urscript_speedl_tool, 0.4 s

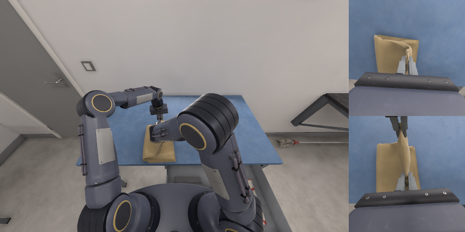R -71 619 393, 1 85 52, 99 -7 11, 8. L -90 622 521, 7 100 -1, 99 -7 10, 7. Base. Camera 960, 0 75 66, 100 0 0

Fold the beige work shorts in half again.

speedl(in_tool([-0.017, 0.049, 0.042, 0.30, 0.01, 0.18]), a=5) # right
rq_move(242) # right
speedl(in_tool([0.006, 0.053, 0.045, 0.36, 0.00, -0.01]), a=5) # left
rq_move(245) # left
set_base([0.000, 0.000, 0.000])
